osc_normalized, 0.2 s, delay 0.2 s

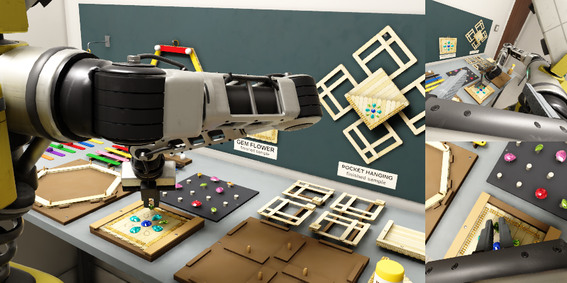R 364 -59 849, 44 23 -87, 46 -89 0, 12. L 208 250 1234, 30 -93 -22, -94 -33 12, 110. Base. Camera -388 -503 1288, 88 35 -32, 37 -93 2

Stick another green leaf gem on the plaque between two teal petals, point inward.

[-0.003, 0.004, 0.001, 0.000, 0.003, 0.006, 0.85, 0.000, 0.000, 0.000, 0.000, 0.000, 0.000, -1.00, 0.000, 0.000, 0.000]
